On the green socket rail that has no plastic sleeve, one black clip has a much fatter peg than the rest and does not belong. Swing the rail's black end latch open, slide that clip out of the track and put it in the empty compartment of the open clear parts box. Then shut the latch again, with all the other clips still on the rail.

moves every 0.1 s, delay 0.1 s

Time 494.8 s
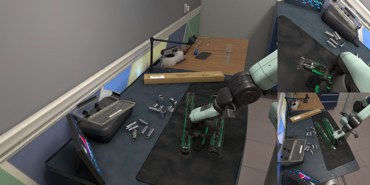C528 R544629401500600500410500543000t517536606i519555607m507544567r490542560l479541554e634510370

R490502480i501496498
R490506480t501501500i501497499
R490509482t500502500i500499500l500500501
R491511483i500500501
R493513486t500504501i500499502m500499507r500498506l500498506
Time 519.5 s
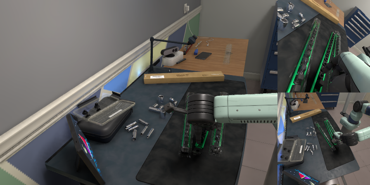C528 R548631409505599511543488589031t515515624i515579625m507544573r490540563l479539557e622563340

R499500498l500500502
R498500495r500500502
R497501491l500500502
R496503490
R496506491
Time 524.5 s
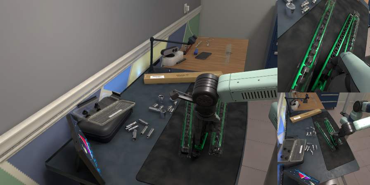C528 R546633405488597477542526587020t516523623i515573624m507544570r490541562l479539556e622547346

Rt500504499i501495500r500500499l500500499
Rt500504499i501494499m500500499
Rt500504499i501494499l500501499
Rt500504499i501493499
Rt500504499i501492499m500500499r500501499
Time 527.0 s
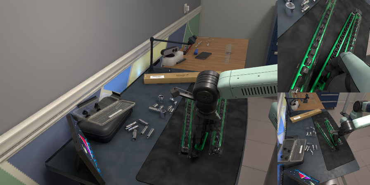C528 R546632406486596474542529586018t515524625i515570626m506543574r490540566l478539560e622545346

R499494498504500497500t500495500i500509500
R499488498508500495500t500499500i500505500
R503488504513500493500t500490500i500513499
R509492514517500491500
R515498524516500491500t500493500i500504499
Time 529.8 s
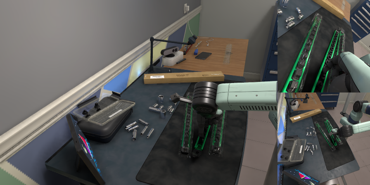C528 R553633419501600502544498590034t515513624i515581625m506543574r490540566l478539560e621558342

R499512495t500488500i501512501
R499512494t500486500i501513500
R499512495t501483500i502514500
Rt500480499i502514499
Rt500477499i502515499
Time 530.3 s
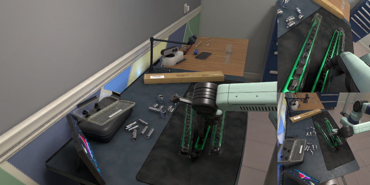C528 R553633418500600501545498590032t515516624i515584626m506543574r490540566l478539560e621558342

Rt500475498i501515499
Rt500473498
Rt500471497i501516499
Rt500465495i501521497
R499513495t501463494i501523497
Rt501461492i501524496
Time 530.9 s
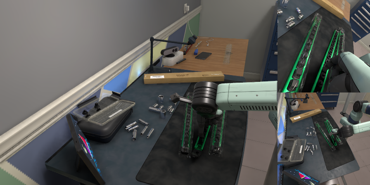C528 R553633418500600501545499589034t515515626i516584626m506543574r490540566l478539560e621557342

Ri501526495
Rt502463491i500527493
Rt503465492i500529493
Rt504467493i500530492
Rt505470494i500531492
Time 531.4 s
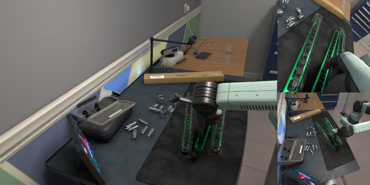C528 R553633418500600501544499590034t514515626i516584626m506543574r490540566l478539560e621557342

Rt506469494i500535490
Rt507470495i500536490
Rt507470496i499537489
Ri499537488
Rt507469496i499537488
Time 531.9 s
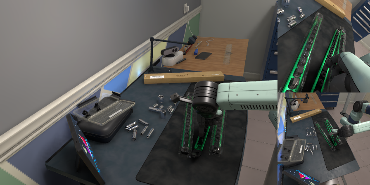C528 R552633417500600500544500590031t515519624i516588626m506543574r490540566l478539560e621557342

R500513498t506469496
Rt505468496i499537487
Ri499536486
Rt503467497i498535486
Rt502467498
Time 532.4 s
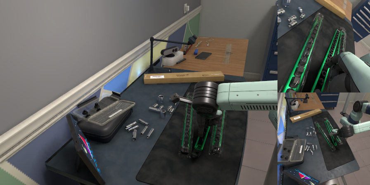C528 R552633417499600500543501590031t516521623i516590626m506543574r490540566l478539560e621557342

hold
Ri499535488
Rt502468497
hold
hold
hold
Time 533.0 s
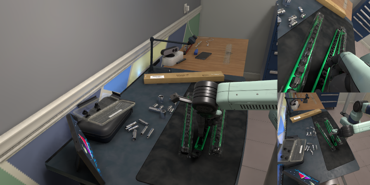C528 R552633417499600499544501590031t515522622i515591625m506543574r490540566l478539560e621557342

hold
hold
Ri500534488
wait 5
Ri500535488
hold
hold
hold
Rt502463498i501537485
R502513499
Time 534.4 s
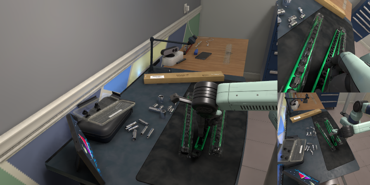C528 R552633417499600500544500590031t515521623i515591627m506543574r490540566l478539560e621557342

hold
Rt502465496
hold
hold
hold
hold
hold
hold
hold
hold
hold
hold
Ri500538485
hold
hold
hold
hold
hold
hold
hold
hold
hold
hold
hold
hold
hold
hold
Ri501537485
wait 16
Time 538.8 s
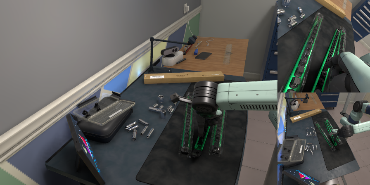C528 R552633417499600500544500590031t515521623i515591627m506543574r490540566l478539560e621557342

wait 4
Rt502460496i501540483
Rt502459496
R501513498
Rt501461494
R503512500
Rt498478494
Rt498482495i503527486
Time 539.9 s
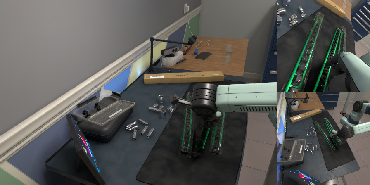C528 R551634416500600500544500590063t520496624i514604624m506543574r490540566l478539560e621558342

Rt498493497i502508495
Rt497507503i499481510
Rt498511504i499478511
Ri499480508
Rt500505502i500482507
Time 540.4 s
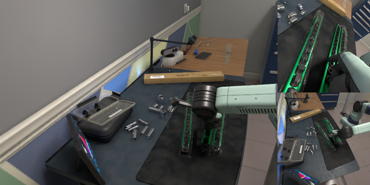C528 R552636417500600500544500590073t516489623i515612621m506543574r490540566l478539560e621558342

Ri500483505
Ri500484505
R500503498i500484504
R500499498i500484504
R500494498t499508502i500489503m500500499l501500499
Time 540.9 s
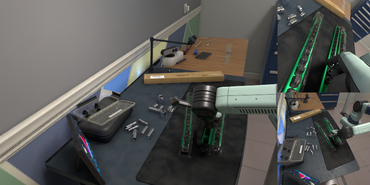C528 R552635417501600502544498590066t515492624i515603624m506543574r490540566l478539560e621558342

R500489498t500521502i501481503m501500497r500500497l501500497
R501485500t500526501i501480502
R506485505498498501500t501533497i501472500m500500497r500500497l501500497
R512488510497496501500t502528495i502474498m500500497r500500497l501500497
R516493513498496501500t499477498i499520497m500500503r500500502l500500502
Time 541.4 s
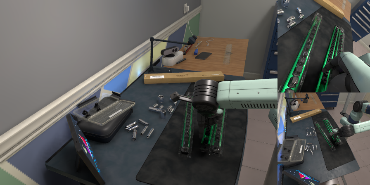C528 R553630417500600499543501590016t516526625i516571628m506543571r490540563l479539556e623554342

R517497513499497501500t499467500m500499503r500501503
R512500509
Rm500501502r500500502l500500502
R502500502
hold
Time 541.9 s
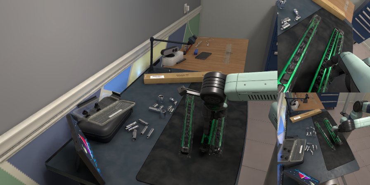C528 R558629421499600498540503592056t515498624i515596625m506543574r490541566l479539559e625551342

hold
hold
R500502501501499499500t500502500i500498500
R500504502503499498500
R500508502505499498500
R500510501506499498500e500520493
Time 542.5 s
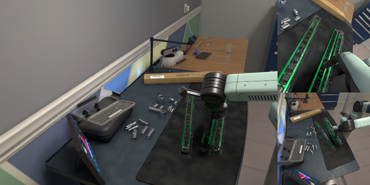C528 R558630422500600499539500592054t515500624i515594625m506544575r490540566l479539560e625553342

R500511499506499498500
R500511499505500498500
R500511499503500498500
R500510499
hold
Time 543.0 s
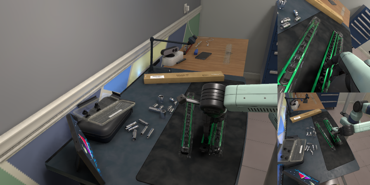C528 R558634422503600507539493592054t515500624i515594625m506544575r490540566l479539560e625559340

hold
R501505500
Rt501499501i501499501
hold
hold
R500506499t502495500i501503500
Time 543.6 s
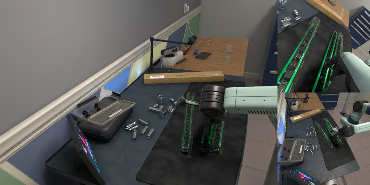C528 R558634422503600507539492592054t514500625i515595626m506544575r490540566l479539560e625560340

R500508497499500500500t502491499i501506500
R499508496t502491499i501507500
R499509496t502489497i501510497
R499509495499500500500t502487496i501510496
R498508494499500500500t502482494i501514495
R498508493t504479493i501515494
